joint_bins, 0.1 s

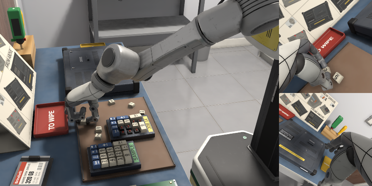R joints 92 71 -59 113 -101 87 -117, 562 -179 257, 0 0 -100, 100 0 0, 104, tips 9 -10 133, 25 112 135, 7 113 135, -11 113 131. L joints 98 49 -123 84 72 -22 63, 810 227 13, -1 0 -100, -97 22 0, 3, tips 17 -37 122, 19 -64 124, 7 -47 78, -11 -44 69. Torso joints 610. Camera 827 956 569, -21 -82 -54, -97 23 2

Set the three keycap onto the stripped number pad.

128 128 128 128 128 128 128 255 128 128 128 128 128 128 128 128 128 128 128 128 128 128 128 128 128 128 128 0 128 128 128 128 128 128 128 128 127 128 128 127 128
